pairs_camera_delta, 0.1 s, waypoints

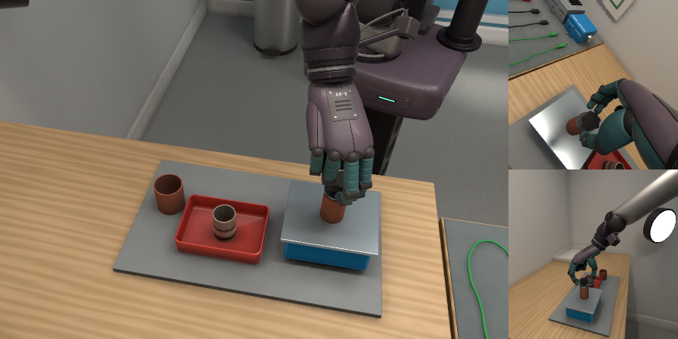R 117 12 632, -2 68 73, 19 72 -66, 37, tips 15 21 124, 24 73 125, 6 73 125, -10 40 66, -22 39 59. Camera 609, 2 -69 -72

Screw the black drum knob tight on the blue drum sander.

position x=+0 y=+0 z=-1 rotation rx=+0.6 ry=-30.9 rz=-33.0 grip=+1 thumb thumb_x=+0 thumb_y=+0 thumb_z=+0 middle middle_x=+0 middle_y=+0 middle_z=+0 ring ring_x=+0 ring_y=+0 ring_z=+0 little little_x=+0 little_y=+0 little_z=+0
